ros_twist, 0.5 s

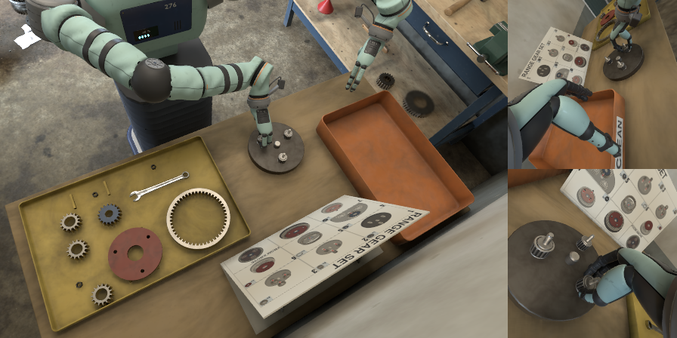R 452 165 42, 2 0 -100, 97 -26 2, 19, tips 12 24 104, 20 55 105, 5 56 105. L 437 462 177, 0 0 -100, -64 77 -1, 81, tips 13 10 103, 18 -89 104, 3 -90 105. Base. Camera 833 -184 890, -32 29 -90, 47 88 12

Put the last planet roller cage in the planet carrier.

right_twist: {linear: {x: -0.001, y: 0.001, z: 0.001}, angular: {x: 0.00, y: 0.00, z: 0.00}}
right_gripper: {position: 0.022}
right_thumb: {thumb_x: -0.003, thumb_y: -0.033, thumb_z: 0.009}
right_index: {index_x: 0.002, index_y: 0.018, index_z: 0.004}
right_middle: {middle_x: 0.001, middle_y: 0.017, middle_z: 0.005}
left_twist: {linear: {x: 0.000, y: 0.000, z: 0.000}, angular: {x: 0.00, y: 0.00, z: 0.00}}
left_gripper: {position: 0.081}
left_thumb: {thumb_x: 0.000, thumb_y: 0.000, thumb_z: 0.000}
left_index: {index_x: 0.000, index_y: 0.000, index_z: 0.000}
left_middle: {middle_x: 0.000, middle_y: 0.000, middle_z: 0.000}
cmd_vel: {linear: {x: 0.000, y: 0.000}, angular: {z: 0.000}}
